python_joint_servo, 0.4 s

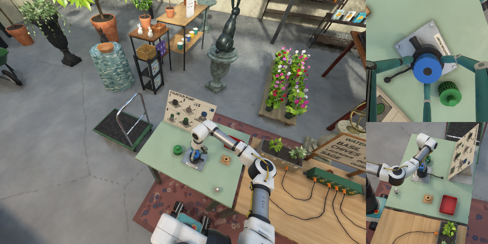R joints 80 6 -90 76 -100 87 133, 477 136 97, 0 0 -100, -47 88 0, 65, tips 0 -39 199, 34 20 199, -34 20 199. Torso joints 453. Base. Camera 28 28 1107, 54 25 -80, 43 -90 0
arm.servo_j([1.390, 0.102, -1.565, 1.330, -1.737, 1.517, 2.317])
arm.gripper.move(0.065)
arm.move_thumb(0.000, -0.039, 0.199)
arm.move_index(0.034, 0.020, 0.199)
arm.move_middle(-0.034, 0.020, 0.199)
torso.move(0.453)
base.move(0.000, 0.000, 0.000)

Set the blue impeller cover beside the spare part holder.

arm.servo_j([1.391, 0.101, -1.568, 1.329, -1.737, 1.514, 2.322])
arm.gripper.move(0.061)
arm.move_thumb(0.000, -0.035, 0.199)
arm.move_index(0.030, 0.018, 0.199)
arm.move_middle(-0.030, 0.017, 0.199)
